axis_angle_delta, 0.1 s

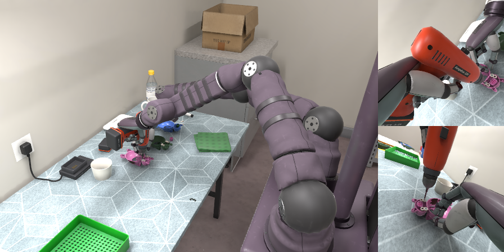R 732 -205 711, -4 41 -91, 48 81 34, 0, tips 16 35 139, 24 48 140, 8 50 140, -9 36 58, -23 36 52. L 708 -75 828, 25 12 -96, -93 31 -20, 0, tips 57 -42 128, 17 -21 87, 6 -25 73, -7 -21 68, -18 -20 77. Camera 85 770 1505, 35 -79 -50, -91 -42 2

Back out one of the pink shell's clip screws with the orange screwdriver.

right position: 0.0 0.0 -0.4; rotation: -0.99 0.10 -0.14 0.3; thumb: 0.2 2.5 -1.0; index: -0.4 -1.0 -0.5; middle: -0.2 -1.4 -0.8; ring: 0.0 0.0 0.0; little: 0.0 0.0 0.0
left position: 0.0 0.0 0.5; rotation: -0.87 0.48 0.12 0.2; thumb: 1.4 -0.8 -0.9; index: 0.0 0.1 -0.2; middle: -0.1 -0.4 -0.3; ring: -0.1 -0.3 -0.3; little: 0.0 0.1 -0.6
